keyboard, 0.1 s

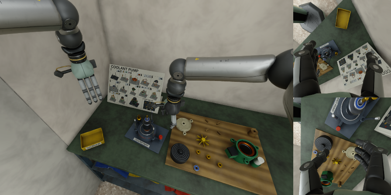R 119 566 402, 0 100 1, -16 -1 99, 68, tips 0 -44 145, 23 42 146, 0 42 147, -23 41 147. L -255 394 444, 0 100 -1, -51 0 86, 126, tips 0 76 145, 23 -74 147, 0 -74 147, -23 -74 147. Base. Head -1 45. Camera 1619, 0 71 70, 100 0 0

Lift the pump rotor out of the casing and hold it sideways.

R> a22 w5 q1 x1
